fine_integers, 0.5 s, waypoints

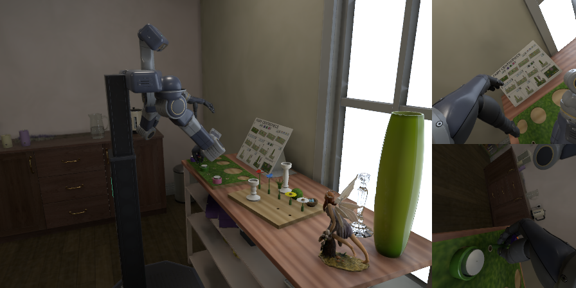R 352 266 61, 24 35 -90, -69 72 10, 3, tips 15 37 125, 24 56 125, 6 54 126, -10 43 56, -22 42 51. L 401 301 333, 34 -4 -94, -93 11 -34, 96, tips 15 12 123, 21 -106 124, 4 -106 125, -13 -107 122, -28 -104 102. Base. Camera -206 -1472 638, 35 90 -25, 93 -36 -2
35188,26575,6145,-10039,25633,3492,271,1472,3717,12464,2412,5585,12536,612,5391,12588,-990,4329,5580,-2176,4171,5120,40072,30110,33337,-19164,21546,-3843,9600,1502,1198,12309,2111,-10564,12424,399,-10618,12530,-1256,-10691,12154,-2816,-10435,10223,0,0,0

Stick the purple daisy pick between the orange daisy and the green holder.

35375,26489,5830,-9786,25407,3034,0,1587,5054,12044,2213,4774,12245,636,4860,12367,-1005,4356,5559,-2138,4170,5119,40072,30128,33334,-19157,21542,-3827,9600,1501,1196,12309,2111,-10563,12424,399,-10617,12531,-1256,-10690,12154,-2816,-10435,10223,0,6,-2
